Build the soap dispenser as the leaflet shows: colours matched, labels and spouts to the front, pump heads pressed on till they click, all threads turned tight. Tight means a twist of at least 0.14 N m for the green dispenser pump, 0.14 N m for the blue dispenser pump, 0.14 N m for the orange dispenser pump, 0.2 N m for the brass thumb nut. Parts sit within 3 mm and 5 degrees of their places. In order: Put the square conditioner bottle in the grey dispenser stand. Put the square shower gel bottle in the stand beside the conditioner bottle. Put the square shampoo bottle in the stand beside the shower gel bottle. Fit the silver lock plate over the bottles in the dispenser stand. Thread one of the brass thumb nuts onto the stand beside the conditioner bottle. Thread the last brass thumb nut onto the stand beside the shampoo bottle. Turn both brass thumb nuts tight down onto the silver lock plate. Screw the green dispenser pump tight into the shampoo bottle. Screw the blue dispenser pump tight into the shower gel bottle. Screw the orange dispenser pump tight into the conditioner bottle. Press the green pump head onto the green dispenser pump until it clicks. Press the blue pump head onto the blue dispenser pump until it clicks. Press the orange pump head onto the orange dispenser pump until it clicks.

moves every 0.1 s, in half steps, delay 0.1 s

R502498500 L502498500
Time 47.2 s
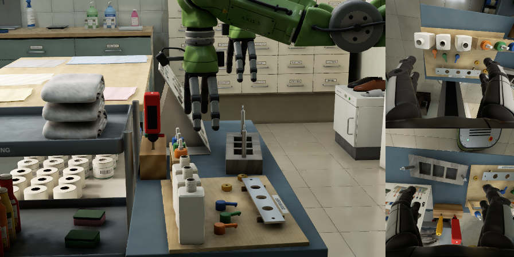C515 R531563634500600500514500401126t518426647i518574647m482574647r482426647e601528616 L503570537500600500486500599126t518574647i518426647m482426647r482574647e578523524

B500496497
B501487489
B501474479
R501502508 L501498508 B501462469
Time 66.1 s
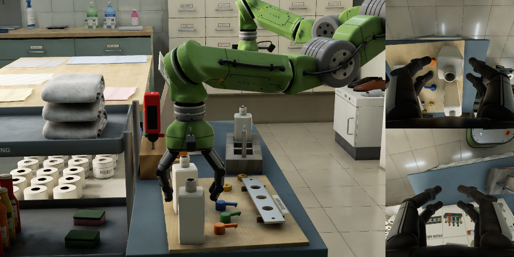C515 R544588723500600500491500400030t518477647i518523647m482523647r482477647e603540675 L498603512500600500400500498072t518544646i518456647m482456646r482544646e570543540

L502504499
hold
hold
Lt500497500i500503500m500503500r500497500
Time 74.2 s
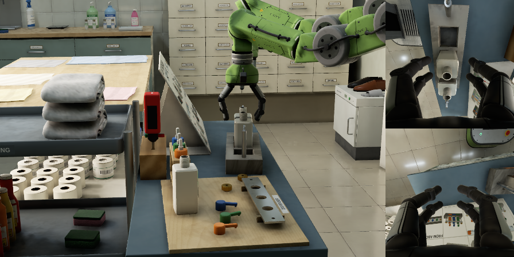C515 R544588724500600500491500400030t518477647i518523647m482523647r482477647e603539675 L532595643500600500400500505071t518544646i518456646m482456646r482544646e587540589

L456472382499492498500
L454474376497492499500
L452474377498492501500
L453476379498492501500
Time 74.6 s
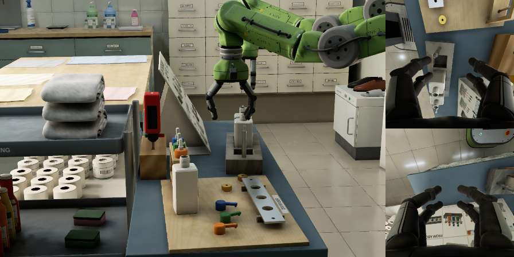C515 R544588723500600500491500400030t518477647i518523647m482523647r482477647e603539675 L523589619500600501400500500071t518544646i518456646m482456646r482544646e587540579

L453476379497492499500
L454478376497492499500
L453482374497492499500
L453488374498492501500
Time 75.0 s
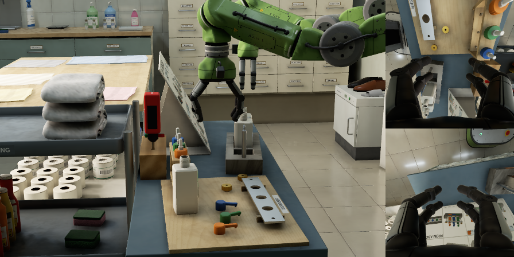C515 R544588724500600500491500400030t518477647i518523647m482523647r482477647e603539676 L512584594500600501400500494071t518544646i518456646m482456646r482544646e585537570

L452494377498490501500
L454504376498490501500
L453514379498492501500
L457524384498492501500
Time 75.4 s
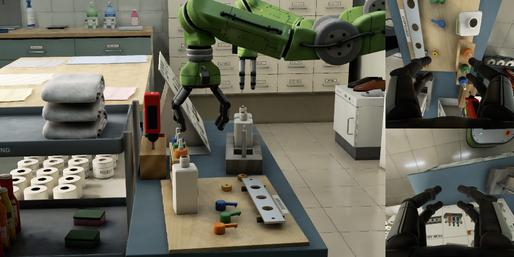C515 R544588723500600500491500400030t518477647i518523647m482523647r482477647e603540676 L502584568501600501401501487071t518544646i518456646m482456646r482544646e578535562

L462532395498492501500
L473538427
L485540461499498503500
L496526484
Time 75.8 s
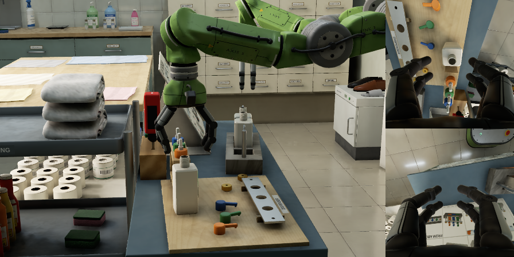C515 R544588723500600500491500400030t518477647i518523647m482523647r482477647e603540675 L495591550501600501401501483072t518544646i518456646m482456646r482544646e571535555

L502510495
hold
hold
hold
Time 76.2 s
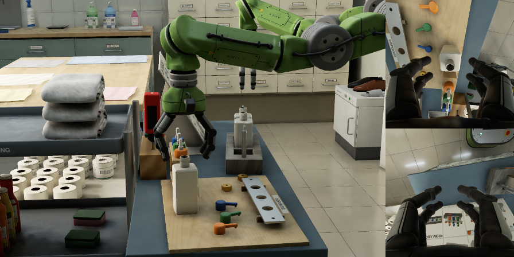C515 R544588723500600500491500400030t518477647i518523647m482523647r482477647e603540675 L494593549500600500401500483071t518544646i518456646m482456646r482544646e571536554

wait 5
L503498501
hold
hold
hold
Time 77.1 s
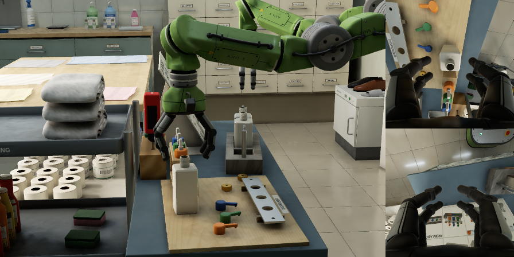C515 R544588723500600500491500400030t518477647i518523647m482523647r482477647e603540675 L494593549500600500401500483071t518544646i518456646m482456646r482544646e571537555

L501516502
L501534502
L502542499
L502540499
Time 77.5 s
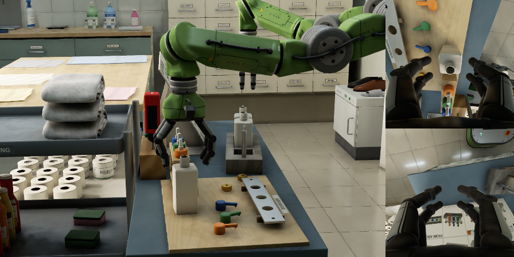C515 R544588723500600500491500400030t518477647i518523647m482523647r482477647e603540675 L494598549500600500401500483072t518544646i518456646m482456646r482544646e571538555

L502536499
L502530499
L502518499
hold
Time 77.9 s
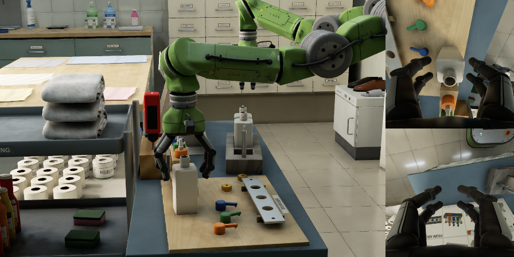C515 R544588723500600500491500400030t518477647i518523647m482523647r482477647e603540675 L494606549501600500401501483071t518544646i518456646m482456646r482544646e571540555

hold
hold
Lt500494500i500506500m500506500r500494500
Lt500488500i500511500m500511500r500488500
Lt500488500i500512500m500512500r500488500
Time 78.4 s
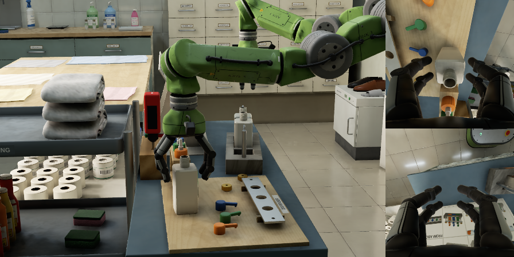C515 R544588723500600500491500400030t518477647i518523647m482523647r482477647e603540675 L494606549500600500401500483065t518540646i518459646m482459646r482541646e571541555

Lt500489500i500512500m500512500r500488500
Lt500494499i500510499m500510499r500490499
Lt500484495i500524493m500524493r500477493
Lt500474491i500538485m500537485r500463486
Lt500472490i500540483m500539483r500461484
